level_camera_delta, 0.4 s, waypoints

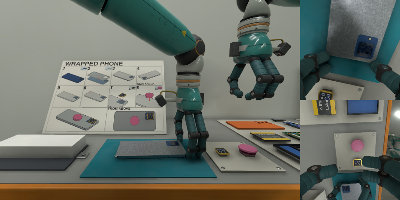R 235 45 332, 0 100 -1, 1 -1 -100, 34, tips 0 -26 129, 12 25 130, -12 25 130. L 94 163 338, 1 100 -2, -19 2 98, 63, tips 0 41 145, 12 -40 147, -12 -39 146. Base. Head 0 8. Camera 182, 0 14 99, 100 0 0

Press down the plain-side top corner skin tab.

R500500500500500500499t500500500i500500500m500500500 L477485499500505500499t500499500i500500500m500499500 B500500500
